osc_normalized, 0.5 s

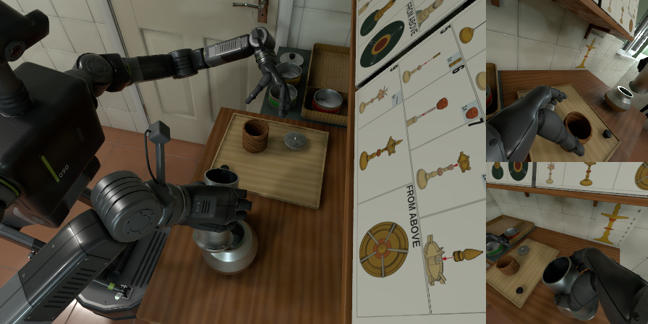R 527 -64 259, -16 56 -81, 98 15 -9, 60, tips 15 11 124, 21 86 125, 4 86 125, -12 84 122, -28 81 109. L 540 336 134, -21 -81 -55, -97 25 -1, 96, tips 15 10 124, 21 -104 125, 4 -105 126, -12 -105 122, -28 -103 103. Base. Camera 643 -343 760, -14 58 -80, 97 26 2

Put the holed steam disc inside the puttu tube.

[0.087, -0.075, -0.029, 0.581, -0.056, -0.096, 0.05, 0.000, 0.000, 0.000, 0.000, 0.000, 0.000, 0.000, 0.000, 0.000, 0.000, 0.000, 0.000, 0.000, 0.000, 0.000, 0.005, 0.013, -0.001, 0.010, 0.005, -0.005, -1.00, 0.000, 0.000, 0.000, 0.000, 0.000, 0.000, 0.000, 0.000, 0.000, 0.000, 0.000, 0.000, 0.000, 0.000, 0.000, 0.000, 0.000, 0.000]
